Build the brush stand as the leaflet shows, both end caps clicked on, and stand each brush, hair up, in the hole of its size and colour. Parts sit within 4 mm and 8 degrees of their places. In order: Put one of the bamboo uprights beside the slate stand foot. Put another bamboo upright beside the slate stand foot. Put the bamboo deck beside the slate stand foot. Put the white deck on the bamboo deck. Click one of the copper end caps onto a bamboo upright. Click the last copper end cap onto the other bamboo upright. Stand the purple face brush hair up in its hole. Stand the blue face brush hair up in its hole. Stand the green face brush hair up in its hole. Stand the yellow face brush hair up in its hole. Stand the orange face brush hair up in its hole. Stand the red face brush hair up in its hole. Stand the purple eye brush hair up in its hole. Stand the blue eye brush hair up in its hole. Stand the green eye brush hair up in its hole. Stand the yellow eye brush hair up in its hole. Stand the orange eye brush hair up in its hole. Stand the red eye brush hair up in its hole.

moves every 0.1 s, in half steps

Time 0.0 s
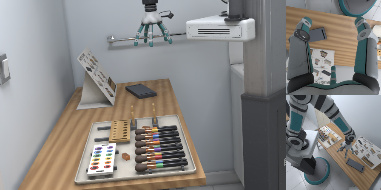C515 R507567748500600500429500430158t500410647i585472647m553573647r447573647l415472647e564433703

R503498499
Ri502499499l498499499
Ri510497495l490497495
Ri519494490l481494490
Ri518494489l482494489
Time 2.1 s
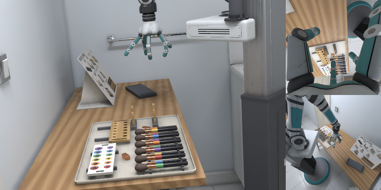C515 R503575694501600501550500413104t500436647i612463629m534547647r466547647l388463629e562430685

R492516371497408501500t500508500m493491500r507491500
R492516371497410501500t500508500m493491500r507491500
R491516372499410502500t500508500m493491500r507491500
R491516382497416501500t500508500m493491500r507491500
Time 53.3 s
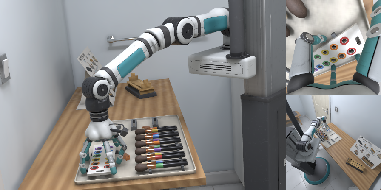C515 R455637556500600500400500499122t500457647i612464629m548566647r452566647l390464630e529542620

hold
R503498502
Rt500511500m495493501r505494501
Rm493491501r507491501
Rt500508500m493491501r506492501
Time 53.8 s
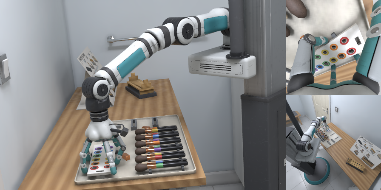C515 R455637556500600500400500499108t500465647i612464629m544561647r456561647l390464630e529542620

Rt500504499m495493500r505493500
Rt500507497m494491500r506492500
Rt500510496m493489500r506491500
Rt500512495m492488500r507489500
Rt500514494m491486500r508487500
Rt500515494m489484500r509485500
Rt500516494r510484500
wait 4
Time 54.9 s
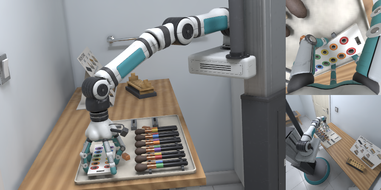C515 R455637556500600500400500499099t500466647i612464629m540556647r459556647l390464630e529542620

R504496505
hold
hold
hold
R503490502
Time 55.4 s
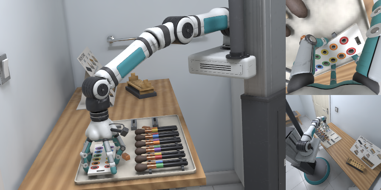C515 R455637556500600500400500499099t500465647i612464629m540556647r459556647l390464630e529542620

R502480504
R503468507
R504460512
R503456527500498500500
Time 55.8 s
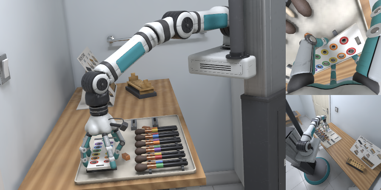C515 R455632557500600500400500499099t500465647i612464629m540556647r459556647l390464630e529535621

R504458544
R502466567500496500500
R503474587
R504478603502496501500
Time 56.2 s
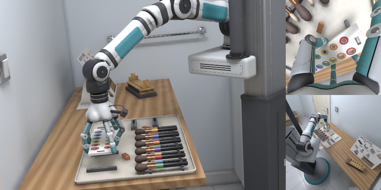C515 R455625570500600499400500496099t500465647i612464629m540556647r459556647l390464630e529518627

R504480610501496503500
R506482614501496503500
R507482617500494500500
R509482618500494500500
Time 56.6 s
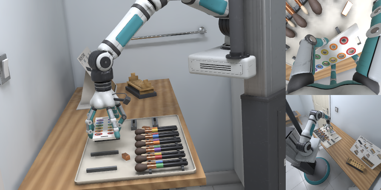C515 R456621594498600499400498493099t500465647i612464629m540556647r459556647l390464630e530501639

R509482618502496501500
R510482616502496501500
R513484616501496503500
R514484617501496503500
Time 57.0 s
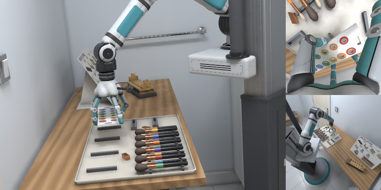C515 R457618619497600498401497489099t500465647i612464629m540556647r459556647l390464630e532490651

R514484617502494501500
R514486617502494501500
R515488615502496501500
R518486615502496501500
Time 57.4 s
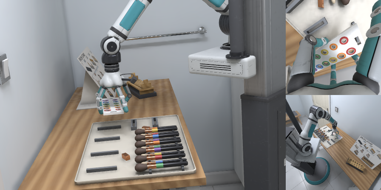C515 R460616644496600498401495485099t500465647i612464629m540556647r459556647l390464630e535483663

R518486615501496503500
R520488616501496503500
R520490616502496501500
R523490615502496501500
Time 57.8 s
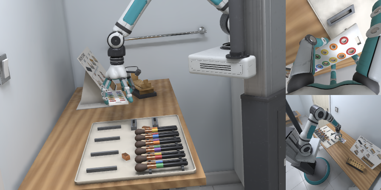C515 R463614666494600497402494483099t500465647i612464629m540556647r459556647l390464630e539478675

R523490615502496501500
R525490615502494501500
R524490614501494503500
R525492615501496503500
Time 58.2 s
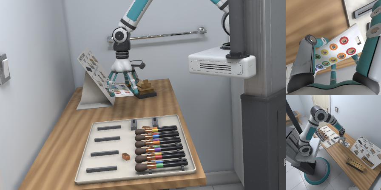C515 R468612694493600497403492478099t500465647i612464629m540556647r459556647l390464630e542476686

R525492615502496501500
R526492613502496501500
R528492614502496501500
R531494614502496501500
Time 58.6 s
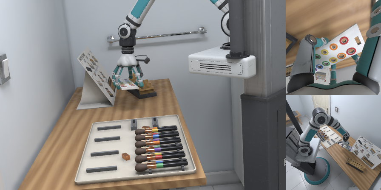C515 R473611719492600496404491475099t500465647i612464629m540556647r459556647l390464630e545476697

R531494614501496503500
R529496613501496503500
R531496614503496502500
R532496612503496502500
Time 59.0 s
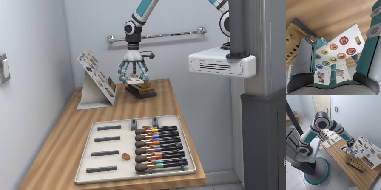C515 R479611744491599496405490472099t500465647i612464629m540556647r459556647l390464630e547478708

R535496612502496501500
R534496613502496501500
R533498610502496501500
R532502602501496503500
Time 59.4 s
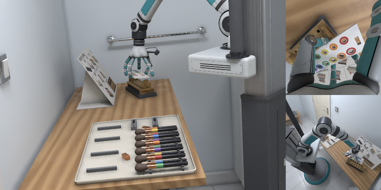C515 R485610768490599496406489469099t500465647i612464629m540556647r459556647l390464630e550482719

R529508588
R524514568502498501500
R517516546
R509514523
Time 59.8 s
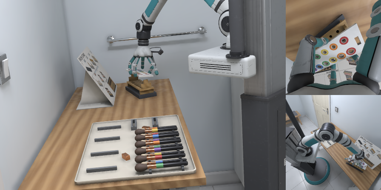C515 R489613782489599495406488467099t500465647i612464629m540556647r459556647l390464630e551487727

R503512507
R503506499502500501500
hold
hold
